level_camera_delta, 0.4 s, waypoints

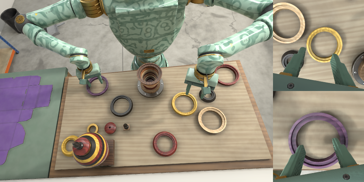R -309 764 427, 3 99 -10, -97 0 -25, 55. L 179 668 294, -6 98 -19, -94 1 35, 51. Base. Camera 1679, -10 90 43, 99 11 0

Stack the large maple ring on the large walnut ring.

R500500500 L579565437500489500500 B500500500
